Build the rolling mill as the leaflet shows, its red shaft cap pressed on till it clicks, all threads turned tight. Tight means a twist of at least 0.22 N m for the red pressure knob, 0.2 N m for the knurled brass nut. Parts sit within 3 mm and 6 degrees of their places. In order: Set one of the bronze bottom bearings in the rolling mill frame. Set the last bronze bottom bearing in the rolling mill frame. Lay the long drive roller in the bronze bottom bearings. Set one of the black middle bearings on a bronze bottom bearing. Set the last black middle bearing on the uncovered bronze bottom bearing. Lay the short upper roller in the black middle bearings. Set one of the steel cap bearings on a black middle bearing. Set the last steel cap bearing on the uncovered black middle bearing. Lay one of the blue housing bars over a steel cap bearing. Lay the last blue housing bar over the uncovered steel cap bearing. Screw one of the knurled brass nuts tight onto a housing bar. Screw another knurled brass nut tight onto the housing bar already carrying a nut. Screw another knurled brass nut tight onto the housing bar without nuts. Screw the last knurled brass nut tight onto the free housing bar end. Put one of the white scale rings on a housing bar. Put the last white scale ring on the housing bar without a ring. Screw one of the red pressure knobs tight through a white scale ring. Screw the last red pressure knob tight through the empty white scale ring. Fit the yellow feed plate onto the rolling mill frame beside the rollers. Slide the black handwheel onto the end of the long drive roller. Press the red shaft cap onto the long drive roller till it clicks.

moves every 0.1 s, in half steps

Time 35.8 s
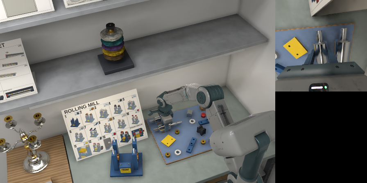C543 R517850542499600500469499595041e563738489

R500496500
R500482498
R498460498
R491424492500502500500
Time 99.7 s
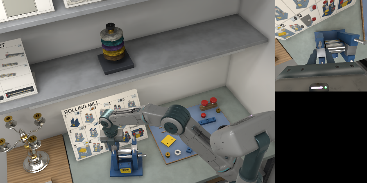C543 R449822486499600500600501501036e522730450

hold
hold
R502490500
R502476500
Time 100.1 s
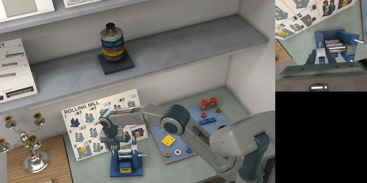C543 R449821486499600500600501501035e522730450

R506454499500502500500
R515434499
R537436499500504500500
R564458499500506500500
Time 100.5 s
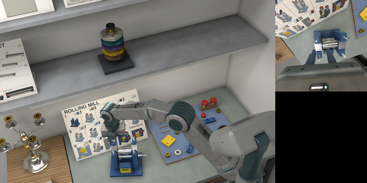C543 R454810486499600500600501499035e527724448

R590490498500510498500
R611514498500512498500
R623528498500512500500
R629532499500512500500
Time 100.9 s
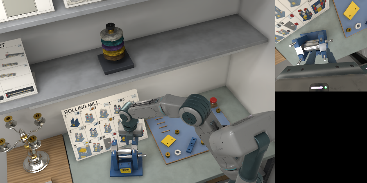C543 R476813486499600500600501491035e539712445

R629532499500514500500
R626534501500514500500
R627536509500514500500
R627536517498514498500
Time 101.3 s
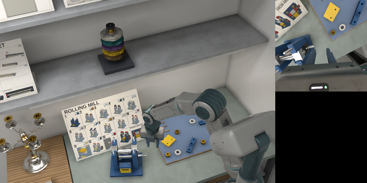C543 R502820487499600501598501481035e551705443

R624538525498516498503
R620538534500516500500
R616540542500516500500
R614542552500518500500
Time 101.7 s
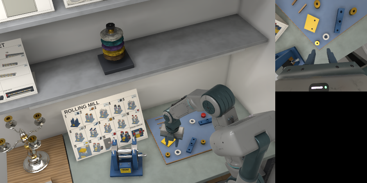C543 R526828494499600500595501470038e559703446

R609544559500518500500
R605544564500518500500
R596540558500516498500
R582534551500514498500
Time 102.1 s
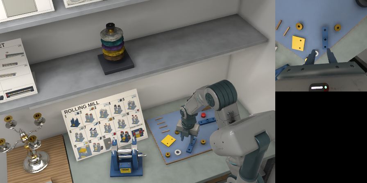C543 R544836505499600500592501460038e564706457

R554530533500508500500
R529528518500504500500
R509522506
R502512502
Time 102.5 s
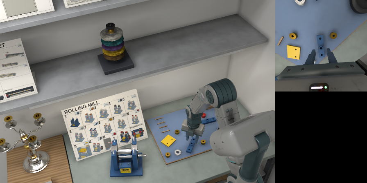C543 R552842510500600500590500456038e566710463

R500506500
hold
R500502500
hold
hold
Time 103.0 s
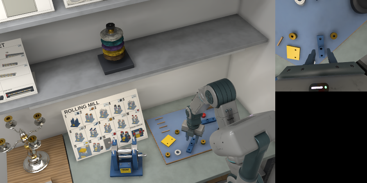C543 R552842510500600500590501456038e566710464

hold
R500510500
R500522500
R500538500
R500544500
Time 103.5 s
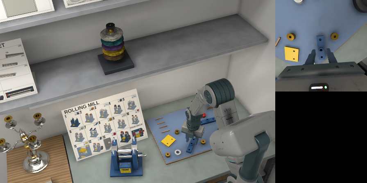C543 R552845510500600500590500456038e565713466

R500540500
R500528500
R500514500
R500506500
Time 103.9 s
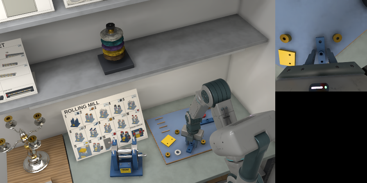C543 R551853510500600500590500456038e564716470

R500502500
hold
hold
R500500500500502500462
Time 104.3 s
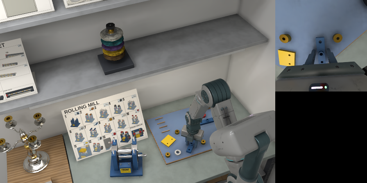C543 R551853510500600501590501456038e563716471

hold
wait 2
R500498500
R500484500
R498466500
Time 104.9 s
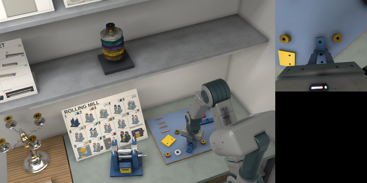C543 R551853510500600500590500455025e564716470

R489436496502498500500
R473416491500494500500e516454442
R444412483500490500500e504456438
R419424476500486500500
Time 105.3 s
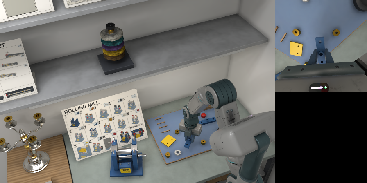C543 R548840509500600501591501458025e565708460

R396438471500482500500
R386446467500482500500
R384446466500482500500
R385448465500480502500
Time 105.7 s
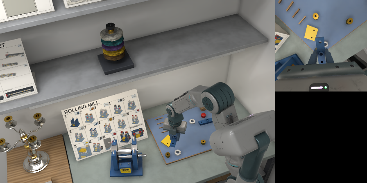C543 R527827503500600501595501469025e560705451

R385448465500480502500
R383448464500480500500
R382448466500480500500
R385450465500480500500
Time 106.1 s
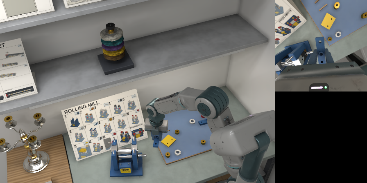C543 R501816494499600500599501484025e553705446

R388450467500482500500
R392452468500482500500
R409462474500484502500
R435476481500488502500
